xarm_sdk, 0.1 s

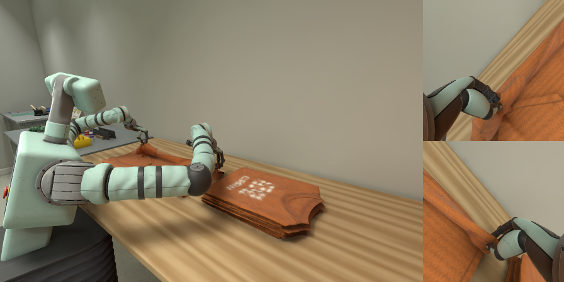R 681 -127 50, 0 0 -100, 98 18 0, 0, tips 14 38 102, 17 50 105, 1 45 103. L 531 325 98, 1 0 -100, -98 -18 -1, 0, tips 15 -36 103, 18 -48 105, 7 -45 104. Base. Camera 90 -864 437, 59 76 -27, 78 -62 -4
right.set_servo_cartesian([681.4, -127.3, 50.1, 179.9, 0.3, 100.4])
right.set_gripper_position(0)
right.move_thumb(13.9, 38.4, 101.6)
right.move_index(17.4, 49.7, 104.8)
right.move_middle(1.4, 45.1, 103.0)
left.set_servo_cartesian([531.1, 324.7, 97.7, -179.7, 0.0, -79.8])
left.set_gripper_position(0)
left.move_thumb(14.9, -35.8, 102.6)
left.move_index(18.0, -47.6, 105.0)
left.move_middle(6.7, -45.3, 103.7)
base.move(0.0, 0.0, 0.0)

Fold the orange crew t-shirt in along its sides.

right.set_servo_cartesian([675.5, -127.9, 44.5, 180.0, 0.3, 100.4])
right.move_thumb(18.5, 69.6, 79.8)
right.move_index(16.4, 22.7, 89.8)
right.move_middle(3.7, 36.1, 97.9)
left.set_servo_cartesian([515.6, 322.0, 81.0, -180.1, -0.1, -79.8])
left.move_thumb(19.2, -70.1, 79.2)
left.move_index(15.9, -20.8, 89.7)
left.move_middle(4.6, -35.1, 98.1)
base.move(-0.1, 0.0, 0.0)
